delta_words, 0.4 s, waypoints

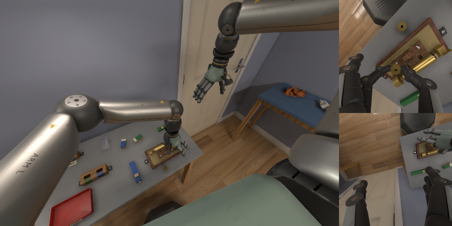R 204 342 466, 0 100 0, -94 0 -34, 126, tips 0 -75 145, 23 74 147, 0 74 147, -23 74 147. L 14 609 315, 0 100 0, -96 0 28, 18, tips 0 19 144, 23 -78 145, 0 -16 146, -23 -89 140. Base. Camera 692, 0 71 70, 100 0 0

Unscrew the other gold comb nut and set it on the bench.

R right 0 tipaway 0 L right 28 down 10 near 41 ccw 10 close 15t500488496i500499500m500519492r500500500 B500500500
